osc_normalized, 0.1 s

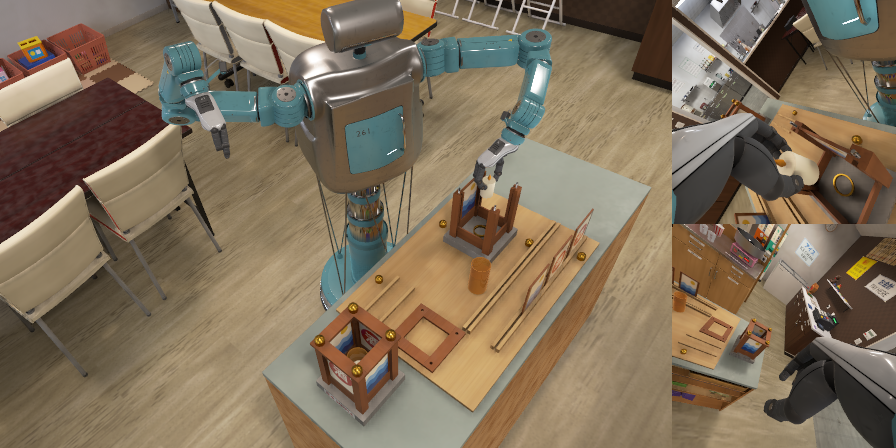R 241 -470 1355, 1 0 -100, 100 0 1, 20, tips 15 22 124, 15 71 126, 7 43 74. L 415 217 1064, 8 2 -100, -4 100 1, 31, tips 15 -22 124, 21 -69 125, 4 -68 125. Base. Camera 1279 -565 2101, -65 22 -73, 42 90 -10

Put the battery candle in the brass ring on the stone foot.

[0.000, 0.000, 0.000, 0.000, 0.000, 0.000, 0.57, 0.000, 0.000, 0.000, 0.000, 0.000, 0.000, 0.000, 0.000, 0.000, 0.004, 0.001, -0.149, 0.001, 0.004, 0.025, 0.66, 0.000, 0.000, 0.000, 0.000, 0.000, 0.000, 0.000, 0.000, 0.000, 0.000, 0.000, 0.000]
